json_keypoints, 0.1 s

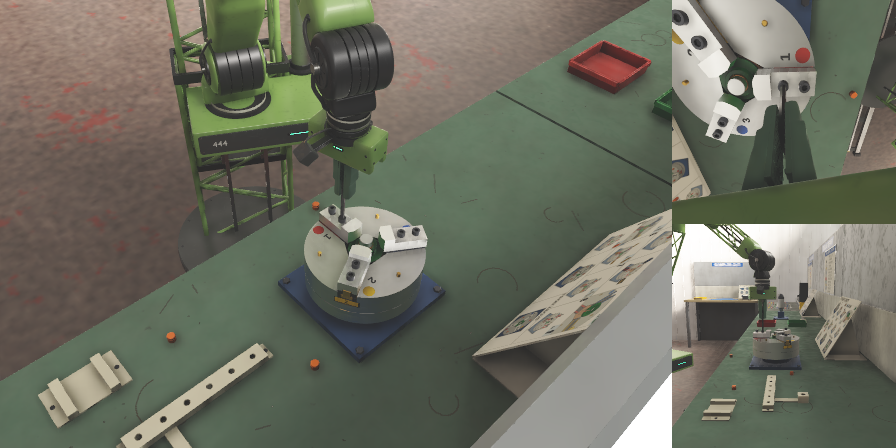R 728 101 186, 0 0 -100, -76 -65 0, 5. Base. Camera 1393 -103 838, -67 19 -72, 25 97 2
{"arm": {"points": [728.3, 100.6, 306.2, 737.9, 108.9, 186.2, 718.6, 92.3, 186.2]}, "base": [0.0, 0.0, 0.000]}

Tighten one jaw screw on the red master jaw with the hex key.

{"arm": {"points": [730.4, 101.3, 306.2, 739.7, 104.9, 186.2, 721.0, 97.8, 186.2]}, "base": [0.1, -0.1, 0.000]}
